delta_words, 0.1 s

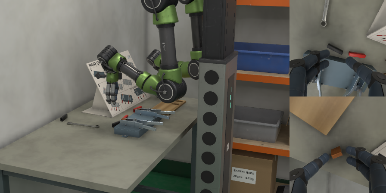R 97 725 2546, -12 98 16, -94 -6 -33, 32, tips 0 -25 146, 12 24 147, -12 24 146. L -148 621 2085, 0 100 0, 23 0 97, 32, tips 0 25 145, 12 -24 147, -12 -24 147. Base. Camera 1549, 0 28 96, 100 0 0

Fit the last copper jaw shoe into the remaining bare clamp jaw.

R right 0 close 9t500505500i500495500m500495500 L right 0 open 1t500500500i500500500m500500501 B500500500
